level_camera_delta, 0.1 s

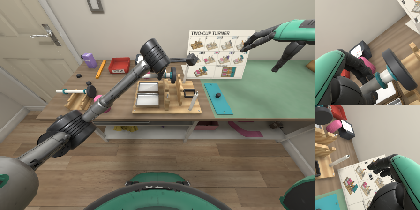R 348 181 347, 6 91 41, -69 -26 68, 96, tips 15 -12 123, 21 106 124, 4 106 125, -13 107 122, -28 104 102. L 9 292 407, -1 97 26, 0 26 -97, 15, tips 16 -31 124, 23 -62 125, 7 -61 126, -10 -43 56, -22 -42 51. Base. Head 0 46. Camera 494, 0 78 62, 100 0 0

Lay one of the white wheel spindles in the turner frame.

R500500500500500500500t500500500r500500500 L551519500500500499485t502480493i499509497m499511495r500500500l500500500 B500500500
